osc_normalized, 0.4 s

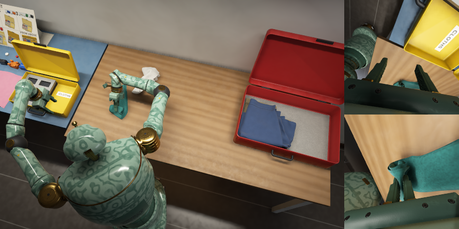R 493 -205 48, -42 41 -81, 55 -60 -59, 9. L 635 102 170, -15 -22 -96, 82 -57 0, 66. Base. Camera -325 -123 1457, 38 -22 -90, -54 -84 -2

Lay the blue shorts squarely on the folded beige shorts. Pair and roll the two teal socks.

[0.060, -0.053, -0.030, 0.158, 0.182, 0.266, 0.91, 0.000, 0.000, 0.000, 0.000, 0.000, 0.000, -0.20, 0.000, 0.000, 0.000]
